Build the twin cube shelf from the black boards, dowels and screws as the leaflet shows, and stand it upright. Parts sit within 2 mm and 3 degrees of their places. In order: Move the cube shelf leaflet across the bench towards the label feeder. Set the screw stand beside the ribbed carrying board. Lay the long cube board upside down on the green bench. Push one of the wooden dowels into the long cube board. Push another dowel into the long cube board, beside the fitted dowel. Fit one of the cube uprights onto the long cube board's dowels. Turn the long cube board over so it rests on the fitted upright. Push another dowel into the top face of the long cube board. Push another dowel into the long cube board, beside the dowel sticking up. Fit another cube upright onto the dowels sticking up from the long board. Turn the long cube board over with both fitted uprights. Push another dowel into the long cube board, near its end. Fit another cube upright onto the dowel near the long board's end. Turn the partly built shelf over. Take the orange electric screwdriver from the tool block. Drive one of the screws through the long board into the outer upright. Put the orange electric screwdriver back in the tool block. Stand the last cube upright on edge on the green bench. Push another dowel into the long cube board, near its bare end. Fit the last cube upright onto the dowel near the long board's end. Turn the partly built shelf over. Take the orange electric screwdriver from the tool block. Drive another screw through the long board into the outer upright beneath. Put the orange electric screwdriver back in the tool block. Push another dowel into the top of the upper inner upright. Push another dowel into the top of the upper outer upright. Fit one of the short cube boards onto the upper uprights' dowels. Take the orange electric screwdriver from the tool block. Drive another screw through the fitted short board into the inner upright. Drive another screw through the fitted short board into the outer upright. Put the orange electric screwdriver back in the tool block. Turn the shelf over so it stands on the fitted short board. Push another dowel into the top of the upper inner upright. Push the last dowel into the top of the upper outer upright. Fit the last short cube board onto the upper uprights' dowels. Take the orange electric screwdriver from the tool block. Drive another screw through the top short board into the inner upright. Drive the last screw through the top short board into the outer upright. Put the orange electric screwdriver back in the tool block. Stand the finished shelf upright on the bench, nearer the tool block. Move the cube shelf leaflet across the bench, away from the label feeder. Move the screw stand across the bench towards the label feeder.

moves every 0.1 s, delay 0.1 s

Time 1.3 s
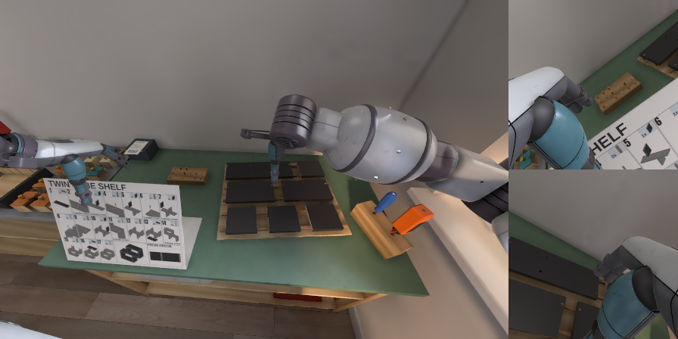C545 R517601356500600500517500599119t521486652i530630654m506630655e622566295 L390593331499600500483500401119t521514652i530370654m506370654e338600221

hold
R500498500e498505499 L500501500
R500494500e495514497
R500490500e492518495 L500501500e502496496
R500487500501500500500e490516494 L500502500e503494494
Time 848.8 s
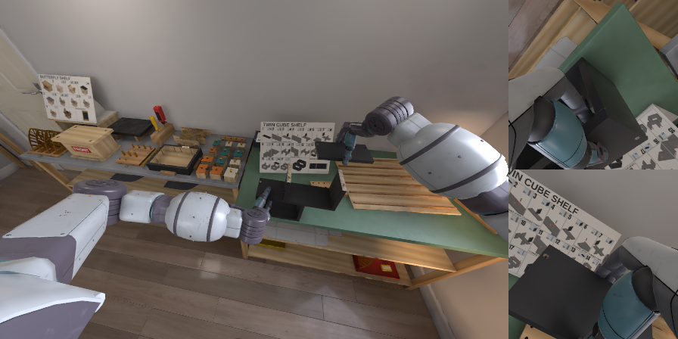C545 R586612388501600502514498599105t522496654i530621656m506620655e645588268 L513657366540500592500400500010t522465655i529435654m506434652e388603318

R449487481
R448491481499501500500
R447493481500501500500
R447496480500502500500e481507521
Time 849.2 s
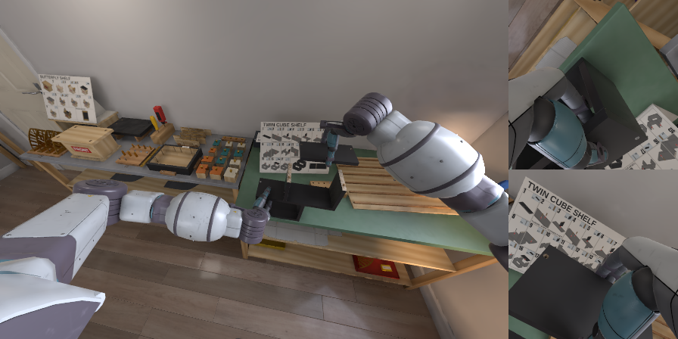C545 R565608380501600502516498599105t522496654i530621656m506620655e638591275 L513657366540500592500400500010t522465655i529435654m506434652e388603318

R448499480e480507522
R454503482499501500500e479508520
R462508485e481511515
R475510491e487509508
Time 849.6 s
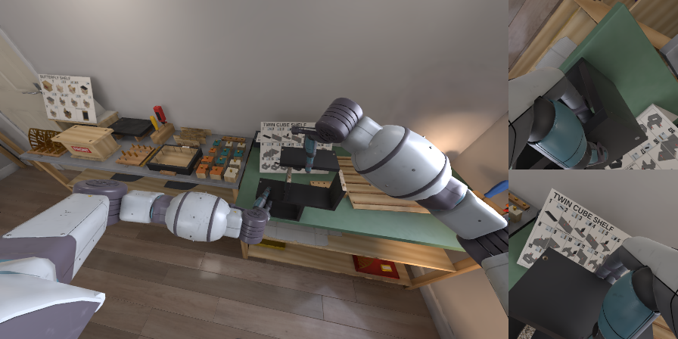C545 R548609374501600502518498598105t522496654i529621656m506620655e632594282 L513657366540500592500400500010t522465655i529435654m506434652e389603318

R486511494e492507503
R494507498e497504500
R498504499e499502500
hold
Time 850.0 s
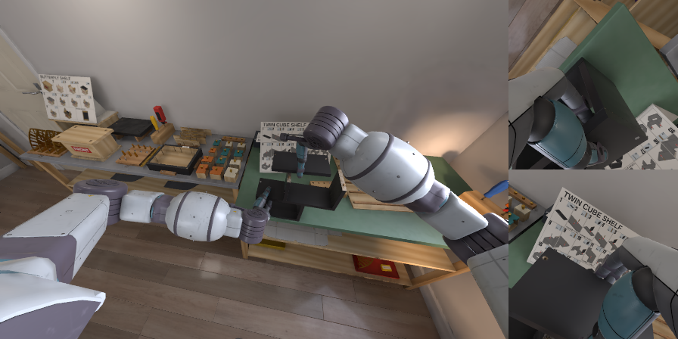C545 R542613372501600502518498598105t522496654i529621656m506620655e628597284 L513657366540500592500400500010t522465655i529435654m506434652e388603318

hold
hold
hold
hold
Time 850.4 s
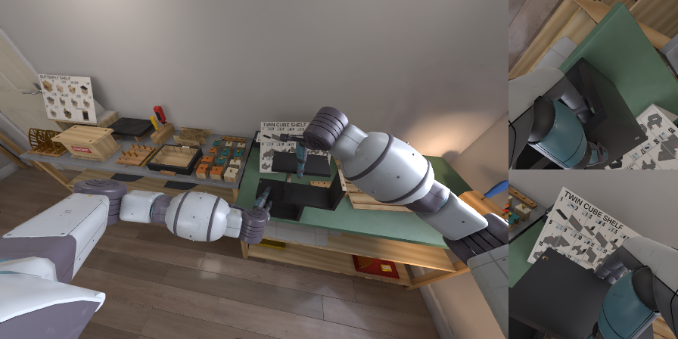C545 R542613372501600501518499598105t522496654i529621656m506620655e628597284 L513657366540500592500400500010t522465655i529435654m506434652e388603318

R506500497500501501500
R512501492501501501500
R520501487502501501500 L500500499t501481495m501504499
R524501485502501501500
R525501485502501502500
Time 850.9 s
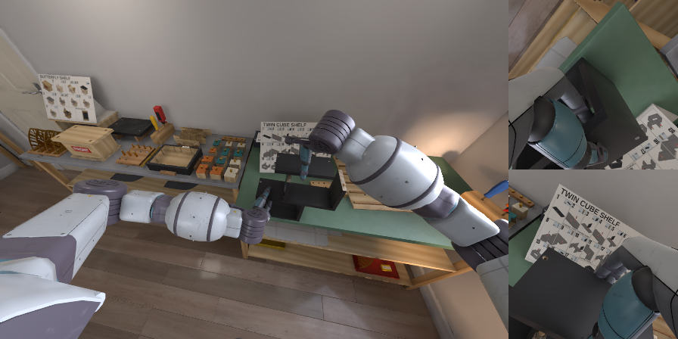C545 R547614369500600503519497598105t522496654i529621656m506620655e632597279 L513657366540500592500400500010t522465655i529435654m506434652e389603318

R523503485501501502500 L500500500
R518504488
R512505492
R506505496500500500500
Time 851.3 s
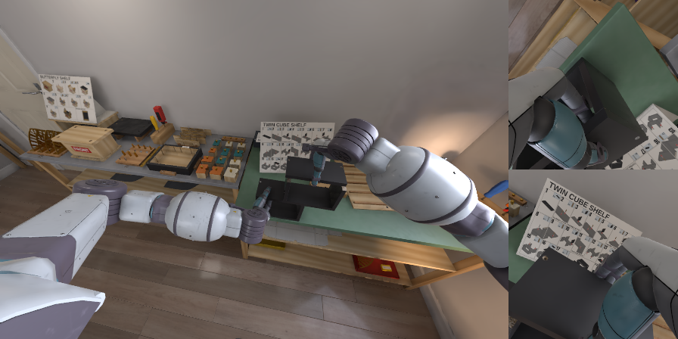C545 R556615363498600505521496598105t522496654i529621656m506620655e640597268 L513657366540500592500400500010t522465655i529435654m507434653e388603318

Rt501542500m500480499
hold
hold
hold
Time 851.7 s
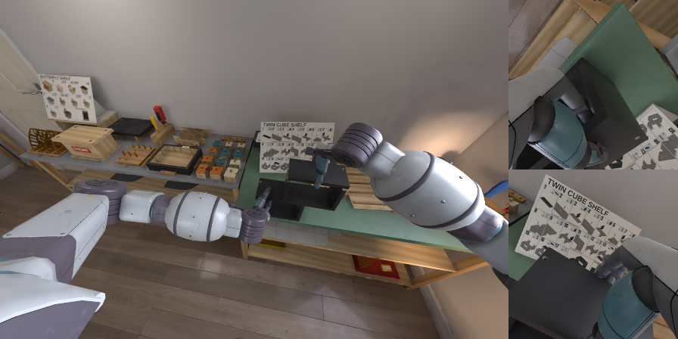C545 R557616362498600505521496598105t522496654i529621656m506620655e641597266 L513657366540500592500400500010t522465655i529435654m507434653e388603318

hold
hold
L500499500
L500498501
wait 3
Re502497500
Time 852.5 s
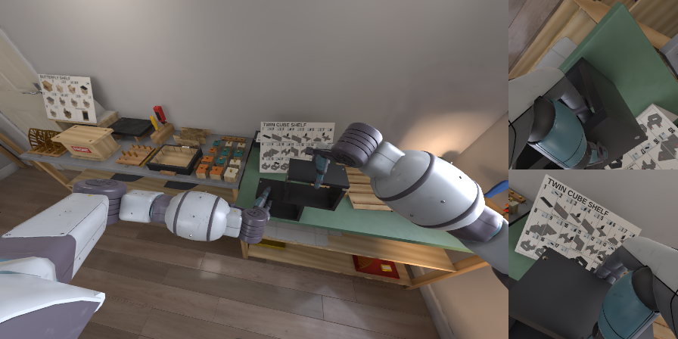C545 R557616362498600505521496598105t522496654i529621656m506620655e641597266 L513656366540500592500400500010t522464655i529434654m507434653e388603318

R499500499
R499502499
R499504499
R500504499
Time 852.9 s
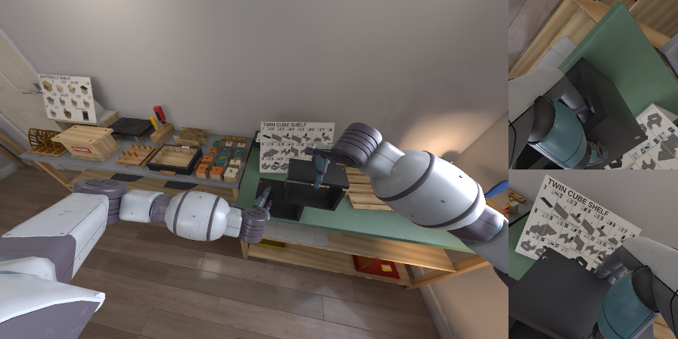C545 R557616362498600505521496598105t522496654i529621656m506620655e642596266 L513656366540500592500400500010t522464655i529434654m507433653e388603318

R500504499
R500504499
R500506499501500500500
R500507500
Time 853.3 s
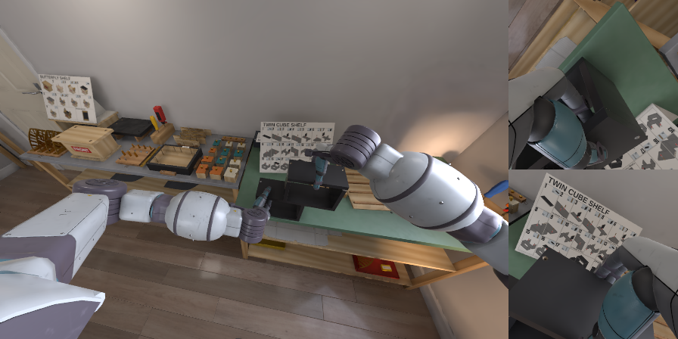C545 R557618362498600505521496598105t522496654i529621656m506620655e642597265 L513656366540500592500400500010t522464655i529434654m507433653e388603319

R500508499
R500509500501500500500
R500509500
R500509499
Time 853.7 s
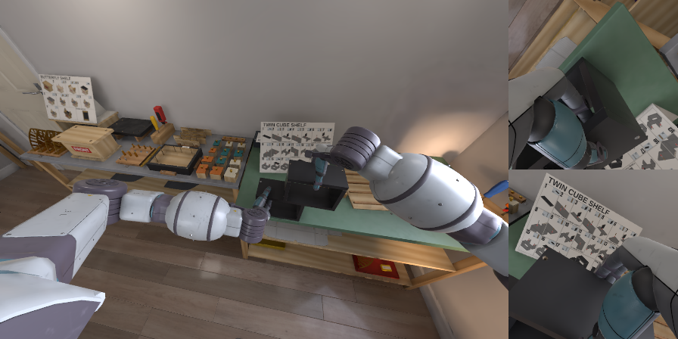C545 R557618362498600506521495598105t521496654i529621656m506620655e642598265 L513656366540500592500400500010t522464655i529434654m507433653e389603319

Rt502545500m500483499
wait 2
R500511500502500499500
R500513500
R501514499
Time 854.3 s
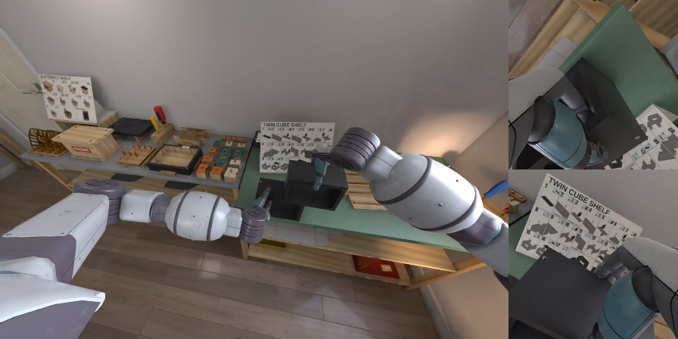C545 R557619362498600506520495598105t521496654i529621656m506620654e642598265 L513656366540500592500400500010t522464655i529434654m507433653e389603319

R501515499502500499500
R501516500
R500517500
L500499501
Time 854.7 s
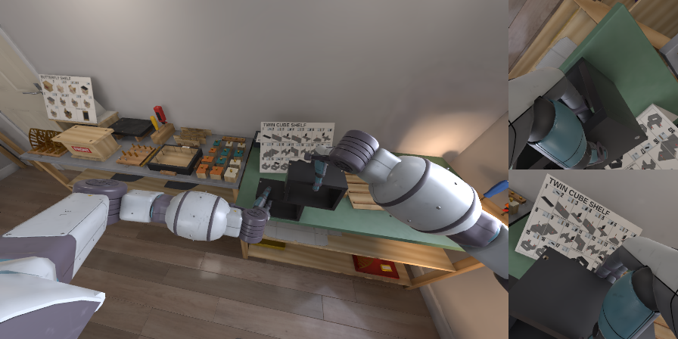C545 R557620363498600507520493598105t521496654i529621656m506620654e642598265 L513657366540500592500400500010t522464655i529434654m507433653e389603319

R501516499501500500500
hold
hold
hold
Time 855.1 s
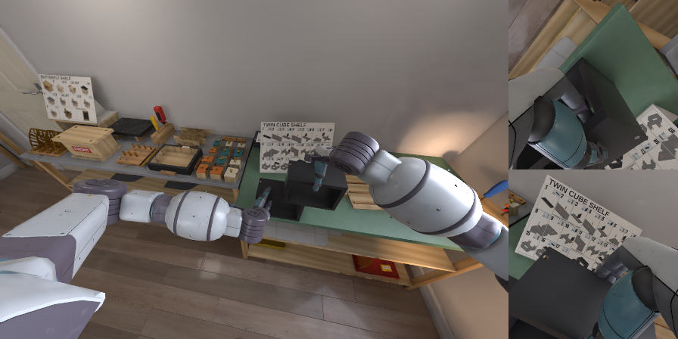C545 R557620362498600508520492598105t521496654i529622656m506621654e642599264 L513656366540500592500400500010t522464655i529434654m507433653e389603319

R501515500
R501511500
R501507500499500500500
R501502500498500500500
R501499500498500500500
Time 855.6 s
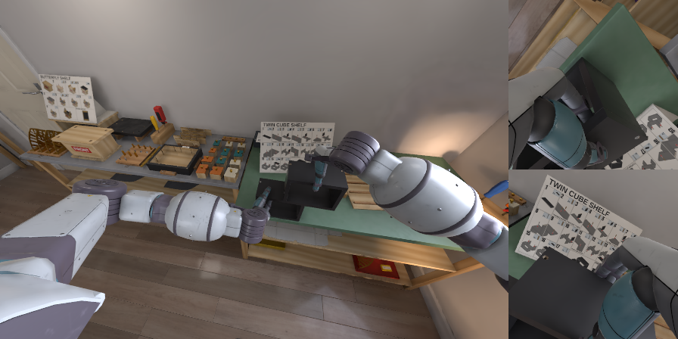C545 R557619362498600508520493598105t521496654i529622656m506620654e642598264 L513656366540500592500400500010t522464655i529434654m507433653e388603319

R501499500
hold
R500499499
hold
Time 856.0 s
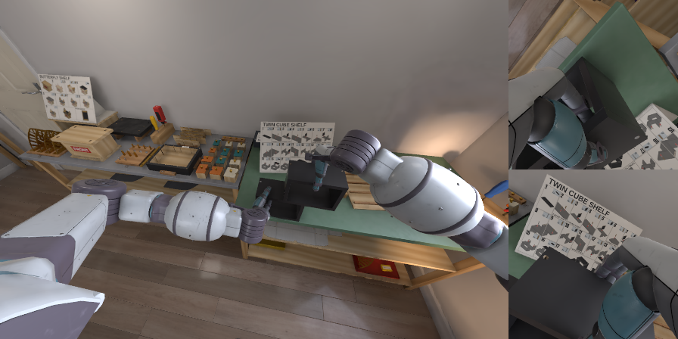C545 R557619362498600507520493598105t522496654i529622656m506620654e642598263 L513656366540500592500400500010t522464655i529434654m507433653e388602318

R499499499498500500500
R499500499t500534501i500480503m500487500
R500500499499500500500t500511501i500493501m500495500
Rt500499500i501500500m500501500
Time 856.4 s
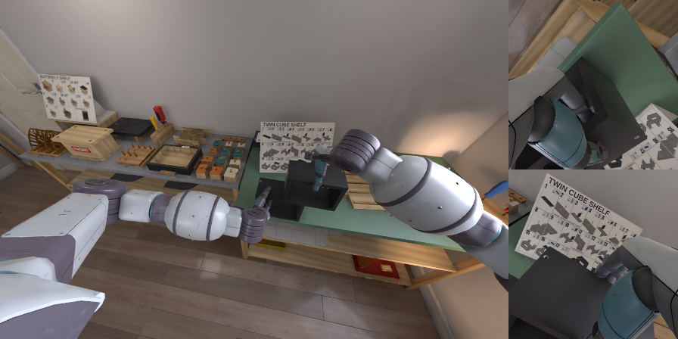C545 R557619362498600507520494598105t522496654i529622656m506621654e642598264 L513656366540500592500400500010t522464655i529434654m507433653e388602318

R501501500500500500500i500501500
R501500500m500501500
R500498500t500501501m500501500
R500494500t500499500i500501499m500503500
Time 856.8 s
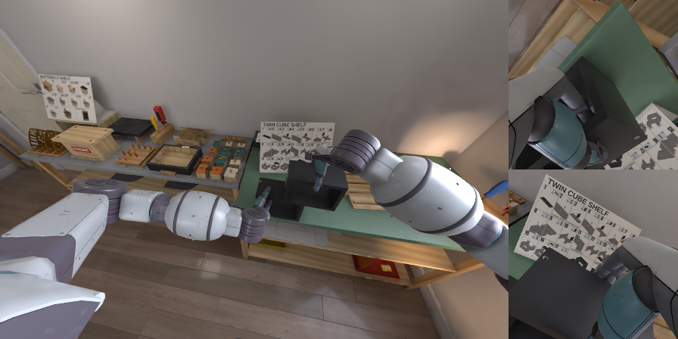C545 R558619362498600507520493598110t522493653i529624655m506622654e642598264 L513656366540500592500400500010t522464655i529434654m507433653e388602319

R500487500t500495499i500503499m500508500e502493505
R500481500t500494498i500505498e502490507
R500476500t499494498i501507498e501489508
R500475500t499498499e500490509
